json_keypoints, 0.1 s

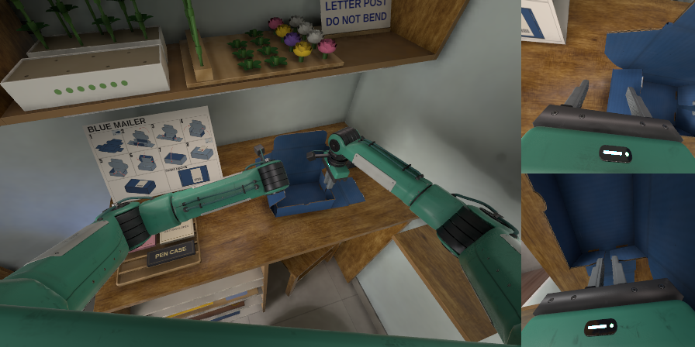R 678 -213 71, 0 0 -100, 97 25 0, 15. L 625 28 119, 55 14 -82, 24 -97 0, 72. Base. Camera 130 5 744, 65 4 -76, 7 -100 0
{"right": {"points": [677.9, -212.9, 190.6, 660.8, -217.0, 70.6, 695.1, -208.1, 70.6]}, "left": {"points": [558.5, 11.2, 217.6, 635.9, -16.9, 119.0, 613.9, 72.3, 119.0]}, "base": [0.0, 0.0, 0.000]}

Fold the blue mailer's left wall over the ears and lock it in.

{"right": {"points": [678.2, -213.0, 179.9, 659.5, -217.6, 60.0, 695.5, -208.2, 59.8]}, "left": {"points": [563.4, -7.9, 200.9, 641.1, -37.7, 102.2, 618.2, 54.9, 102.3]}, "base": [-0.1, 0.0, 0.000]}
